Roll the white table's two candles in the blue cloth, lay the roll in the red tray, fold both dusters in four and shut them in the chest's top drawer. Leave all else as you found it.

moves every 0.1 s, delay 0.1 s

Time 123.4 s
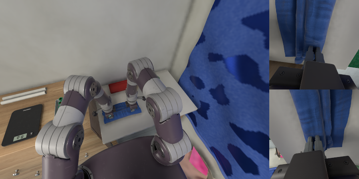C552 R494698353500600500468500595009e505576331 L455698337500600501532501405009e452577309 E480552

R496494510 L496494511
R494500514 L494501515
R494506515 L494505515
R496510510 L496510509
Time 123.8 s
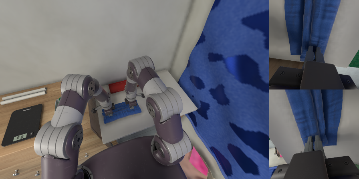C552 R492695358500600500467500595009e505576332 L453696342500600501532501405009e450577310 E480552

R499512503 L499512503
R502509495 L502509496
R503503491 L503503491
R504503488 L504503488
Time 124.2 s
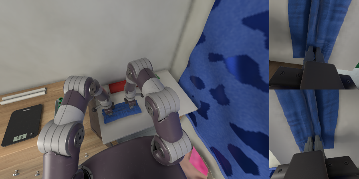C552 R492698359500600500468500595009e505578333 L453699343500600501532501405009e451580311 E480552

R504504488 L504503488
R504504488 L503503489
R504503489 L503503489
R504503488 L504503488
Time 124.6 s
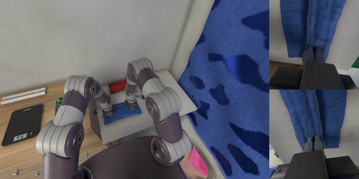C552 R493698355500600500468500595009e504577332 L454699340500600501532501405009e451579310 E480552

R505503487 L504503486
R505503488 L504503487
R504503488 L504503488
R504503488 L504503489
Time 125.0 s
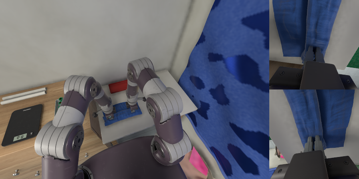C552 R495698351500600501468499595009e505575330 L456699334500600501532501405009e453577309 E480552

R504504488 L503503489
R503503492 L502503492
hold
hold
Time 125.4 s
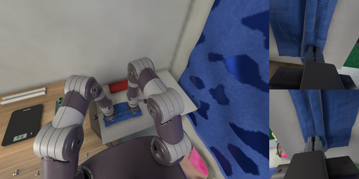C552 R496698347500600500468500595009e505575330 L457699331500600501532501405009e454576308 E480552

hold
R500500499500500500506 L500500499500500500505
R500496499500500500514 L500496498500500500514
R500492499 L500492499
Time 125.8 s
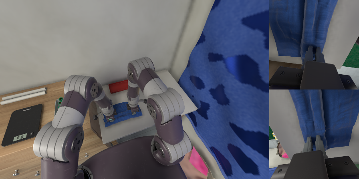C552 R496697347500600500468500595023e505574329 L457698331500600501532501405023e454575307 E480552

R500490498501500500540 L500491498500500500540
R501491497500500500540 L500491497500500500540
R501493497500500500523 L501493496500500500523
R501496498 L501496498
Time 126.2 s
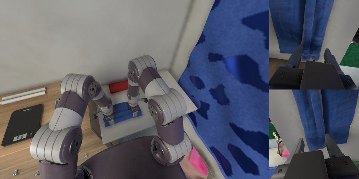C552 R497693346500600500468500595076e506570327 L457694330500600501532501405076e454572305 E480552

L500499499
hold
hold
R501502496500500500468 L501502496500500500468
R502503493500500500460 L502504493500500500460
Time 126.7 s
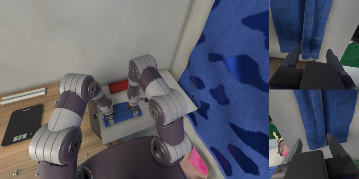C552 R497693346500600500468500595076e506570327 L457693330500600501532501405071e454571305 E480552

R502505491500500500460 L503505492500500500463
R502507492500500500474 L503507492500500500473
R502508494 L502509494
R501509496 L501510496
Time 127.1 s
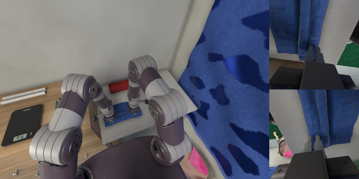C552 R498695344500600500468500595010e506571327 L458695328500600501532501405009e455572305 E480552

R500510498 L500509498
R500509499 L499508499
R499505503e500502500 L498505503e499503507
R497502506 L498503506
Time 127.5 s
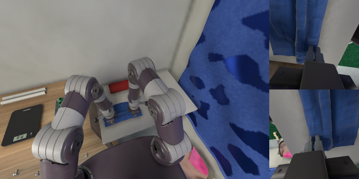C552 R498698343500600500468500595009e505574328 L458699327500600501532501405008e455575307 E480552

R497503508 L497503508
R497502509500500500497 L496503508
R497502509 L496503508
R497503508500500500506 L497502508
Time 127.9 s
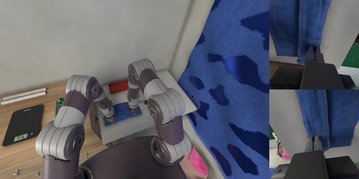C552 R497699347500600500468500595003e505576329 L457700331500600501532501405008e454577309 E480552

R497503508 L497502508
R497503508 L497502509
R497503508 L497502509
R497503508 L497502508
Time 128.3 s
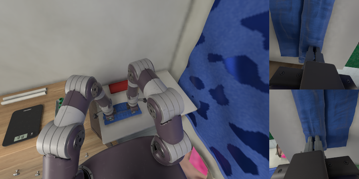C552 R495699351500600500468500595008e505577330 L456700335500600500532500405009e453578310 E480552

R497504508 L496502509
R497504508 L496503509
R497503507 L497502508
R497503508 L497503508
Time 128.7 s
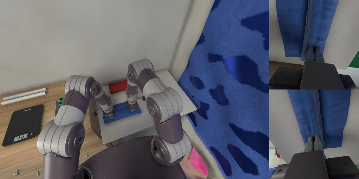C552 R494699355500600500468500595008e505578331 L454700339500600501532500405008e451579311 E480552

R497504509 L497503509
R497504508 L497503508
R497503507 L497502507
R497503507 L497502507
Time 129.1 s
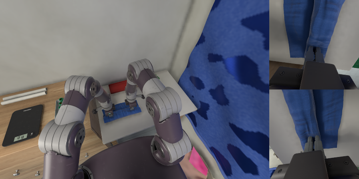C552 R493699358500600500468500595008e505579333 L453700342500600501532501405009e451580312 E480552

R496503508 L496502508
R497503508 L497502508
R498503504 L498502505
hold
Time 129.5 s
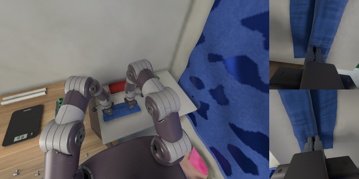C552 R491699362500600500468500595008e505580334 L452700346500600500532500405009e450582312 E480552

hold
hold
R500497498 L500496499
R501491497 L501490497
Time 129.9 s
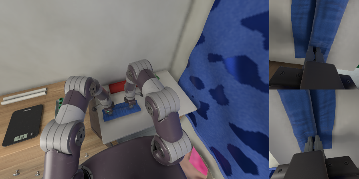C552 R491699362500600500468500595008e505580333 L452700346500600500532500405009e449581312 E480552

R502491494 L502490493
R504495488 L504495488
R506498482 L506499483
R507500479 L508500479
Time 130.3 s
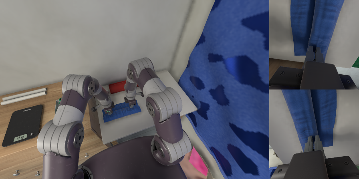C552 R493696358500600500468500595008e506576330 L453696342500600501532501405009e451577310 E480552

R507502479 L507502478
R506505482 L506505482
R504509489 L504510488
R501512496 L501513496
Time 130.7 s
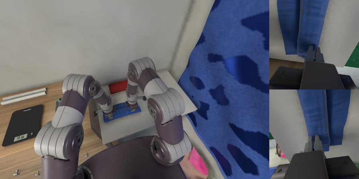C552 R495697351500600500468500595008e506575329 L456697335500600501532501405009e453576309 E480552

R499510502 L498510503
R497504507 L497503507
R497503509 L496502508
R496503510 L496502510
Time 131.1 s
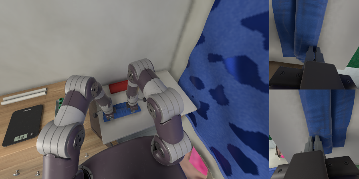C552 R495699352500600500468500595008e505577331 L455700336500600501532501405008e452579310 E480552

R496503509 L496502510
R496503509 L496502509
R496503510 L496502509
R496504509 L496502510
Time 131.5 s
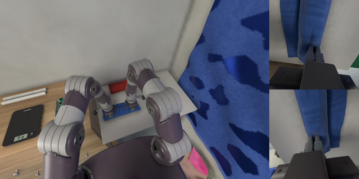C552 R493699356500600500468500595008e505578332 L454700340500600501532501405009e451579311 E480552

R497503509 L496502510
R497503509 L496502509
R496504509 L496503509
R496504509 L496503509
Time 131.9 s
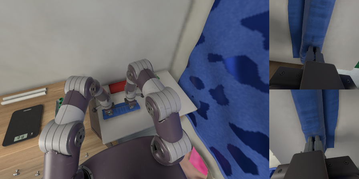C552 R492699361500600500468500595008e505580333 L452700345500600500532500405008e450581312 E480552

R496503509 L496502509
R496503509 L496502509
R496503508 L496502509
R496503508 L496502509
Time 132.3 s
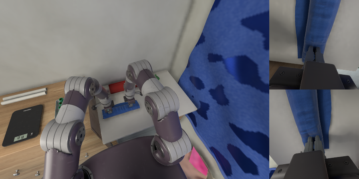C552 R490699365500600500468500595008e504582334 L451700349500600500532500405009e448583313 E480552

R496502509 L496502509
R497502508 L496501509
R498503505
L499501501
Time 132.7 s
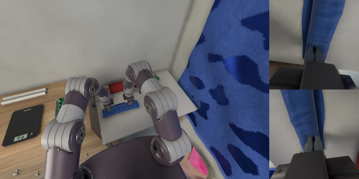C552 R489699369500600500468500595008e504583336 L449700353500600500532500405009e448585314 E480552

hold
hold
R500497498 L500495499
R500491497 L501490498
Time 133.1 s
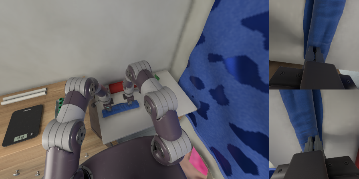C552 R489699369500600500468500595008e504583335 L449700353500600500532500405009e448584314 E480552

R501491494 L502490494
R503495490 L503495489
R506498484 L505499485
R507500481 L507500482
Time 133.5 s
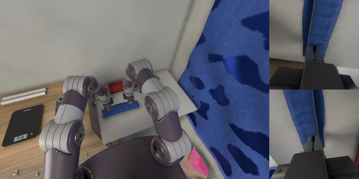C552 R490696366500600500468500595008e505579333 L450696350500600501532501405009e449580312 E480552

R506502481 L507503481
R505505484 L505506483
R503509491 L503509490
R502512496 L501511497
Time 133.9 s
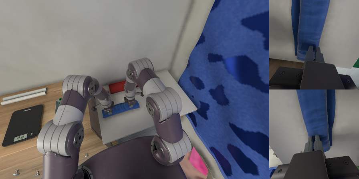C552 R492696360500600500468500595008e505577332 L452697344500600501532501405009e450579311 E480552

R499509502 L498509503
R497503507 L497503507
R496503509 L496501508
R496503510 L496502510
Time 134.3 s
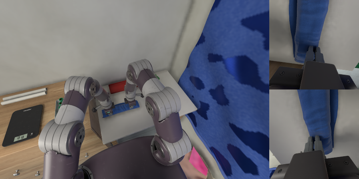C552 R491699361500600500468500595008e504580333 L452700345500600501532501405009e449582312 E480552

R496503509 L496502510
R496502509 L496501509
R496503509 L496501509
R496503510 L496501510
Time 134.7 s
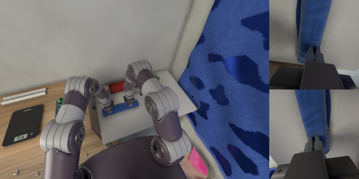C552 R490699365500600500468500595008e504581334 L451700349500600500532500405009e449583313 E480552

R496502509 L496501509
R496502509 L496501509
R497503509 L497502509
R496503510 L497501509
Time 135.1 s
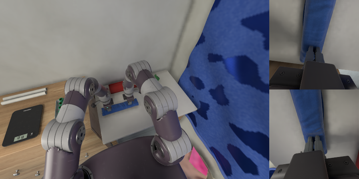C552 R488699369500600500468500595008e504583336 L449700353500600500532500405009e447585314 E480552

R496503509 L496501509
R497503509 L496501510
R497502509 L496501509
R496503509 L496501509
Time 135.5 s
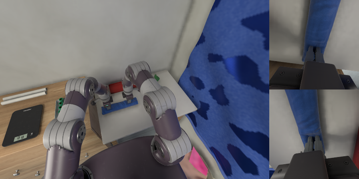C552 R487699374500600500468500595008e503586337 L447700358500600500532500405009e446588315 E480552

R496503509 L496501509
R497502508 L497501509
R498502505 L498501505
hold
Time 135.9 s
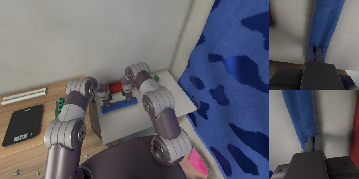C552 R485699378500600500468500595008e503588338 L446700362500600500532500405009e445590316 E480552

hold
hold
R500496498 L500495499
R501491497 L501490498
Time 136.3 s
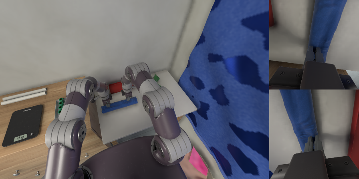C552 R485699378500600500468500595008e503588338 L446700362500600501532500405009e445590316 E480552

R502491493 L502491494
R504496489 L504495489
R505498485 L506498484
R507500481 L507500481
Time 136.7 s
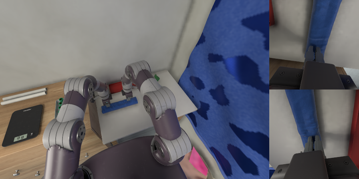C552 R486696375500600500468500595008e504583336 L447696359500600501532501405009e446584314 E480552

R507502480 L506503481
R505504483 L505505483
R503508490 L503509489
R501512496 L501511496
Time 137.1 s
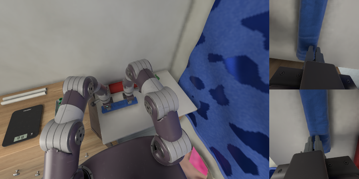C552 R489696368500600500468500595008e504581334 L449697352500600501532501405009e448582313 E480552

R499509503 L499508503
R497503507 L497504507
R497502509 L496501510
R496503510 L496501510
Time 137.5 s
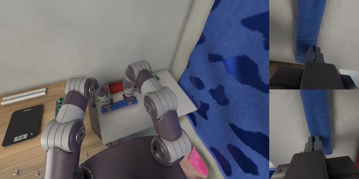C552 R488699370500600500468500595008e504584336 L449700354500600501532501405009e447585314 E480552

R496502510 L496501510
R496502509 L496501510
R496502510 L496501510
R496502510 L496500510
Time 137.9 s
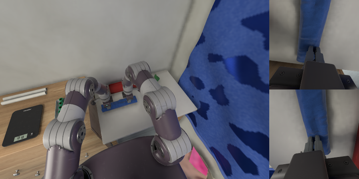C552 R487699374500600500468500595008e503585337 L447700358500600500532500405009e446587315 E480552

R496502510 L496501510
R496503510 L496501509
R496502510 L496501510
R496502510 L496500510
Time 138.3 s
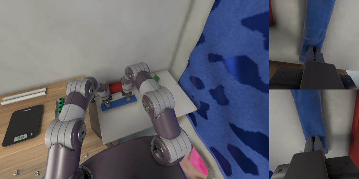C552 R485699378500600500468500595008e503588338 L446700362500600500532500405009e445590316 E480552

R496502510 L496501510
R496502510 L496501510
R496501510 L496500510
R497501509 L496500508
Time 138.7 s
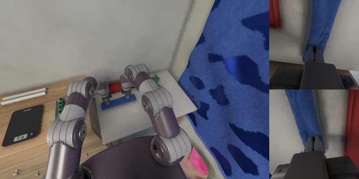C552 R483699383500600500468500595008e503592340 L444700367500600500532500405009e444594317 E480552

R498501505 L498501505
hold
R500501500 L500500499
hold
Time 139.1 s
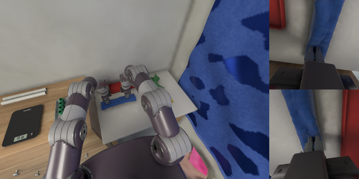C552 R482699385500600500468500595008e502593340 L443700369500600500532500405009e444595318 E480552

hold
R500497499501500500508 L502489494500497500506
R500493499501500500515 L503478489500495500508
R499491499500500500500 L502475483500491500500
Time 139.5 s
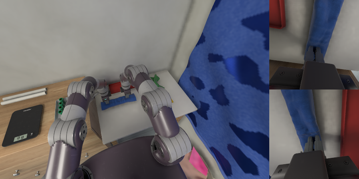C552 R483699385500600500468500595013e503592340 L443698368500600500533500406015e444593317 E480552

R499492498500500500509 L500479478500488500506
R498492498 L498482476500486500500
R498493497500500500513 L497484474499485500506
R497494497501500500500 L498487473499484499500
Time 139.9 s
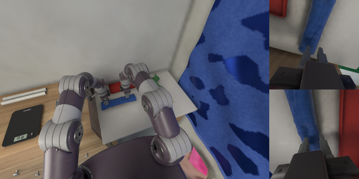C552 R482695385500600500468500595032e502589339 L444688361500600501548501412023e444580312 E480552

R496494496502500501514 L500489472499484499500
R494495494502500501500 L503491474499483500500
R493495492502500501514 L505493475499482500505
R492495492503500501500 L506494475500482500500
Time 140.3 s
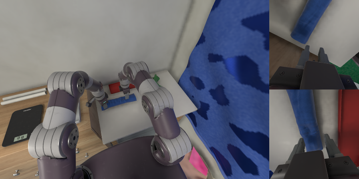C552 R480692383499600503468497595072e501585337 L444682348500600501570500429034e444569305 E480552

R492496491503500501508 L506495476500482500500
R491499491 L506495477499481500500
R491500493502500500500 L506496476499481499505
R492501494 L507496476500482499500
